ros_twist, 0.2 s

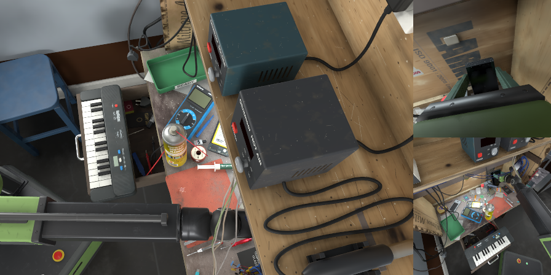R 908 545 154, 72 57 -39, 62 -78 1, 73. Camera 711 268 1024, -16 35 -92, 86 52 5

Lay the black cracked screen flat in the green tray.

twist: {linear: {x: -0.077, y: 0.002, z: 0.084}, angular: {x: -0.26, y: -0.60, z: -0.04}}
gripper: {position: 0.068}
